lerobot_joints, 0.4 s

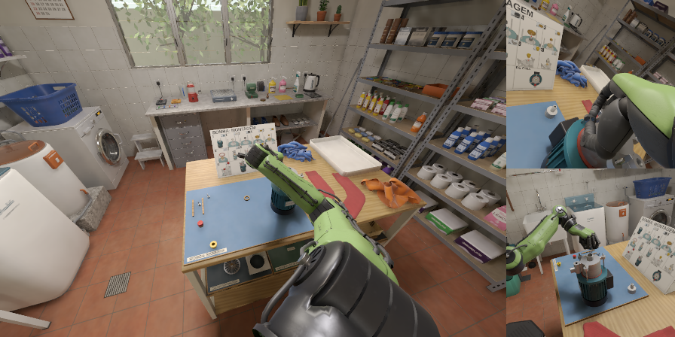R joints 17 51 100 -104 72, 464 -567 246, 4 -26 -97, 13 -96 26, 2, tips 18 34 106, 19 57 108, 6 45 63, -10 43 55. Torso joints 786. Base. Head -47 38. Camera 110 -63 733, 54 -57 -62, -73 -69 0
{"j1.pos": 16.6, "j2.pos": 51.5, "j3.pos": 100.0, "j4.pos": -104.2, "j5.pos": 72.2, "grip.pos": 2, "thumb_x.pos": 17.6, "thumb_y.pos": 33.8, "thumb_z.pos": 106.1, "index_x.pos": 18.6, "index_y.pos": 57.2, "index_z.pos": 108.1, "middle_x.pos": 6.4, "middle_y.pos": 44.6, "middle_z.pos": 63.0, "ring_x.pos": -10.0, "ring_y.pos": 42.7, "ring_z.pos": 55.3, "t1.pos": 785.6, "forward.pos": 0.0, "left.pos": 0.0, "turn_left.pos": 0.0, "pan.pos": -46.6, "tilt.pos": 38.3}

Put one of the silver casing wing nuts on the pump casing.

{"j1.pos": 27.6, "j2.pos": 49.5, "j3.pos": 87.2, "j4.pos": -110.9, "j5.pos": 74.1, "grip.pos": 0, "thumb_x.pos": 17.8, "thumb_y.pos": 38.4, "thumb_z.pos": 103.6, "index_x.pos": 19.9, "index_y.pos": 50.3, "index_z.pos": 104.5, "middle_x.pos": 6.4, "middle_y.pos": 44.6, "middle_z.pos": 62.9, "ring_x.pos": -10.0, "ring_y.pos": 42.8, "ring_z.pos": 55.2, "t1.pos": 785.6, "forward.pos": 0.0, "left.pos": 0.0, "turn_left.pos": 0.0, "pan.pos": -46.4, "tilt.pos": 38.3}
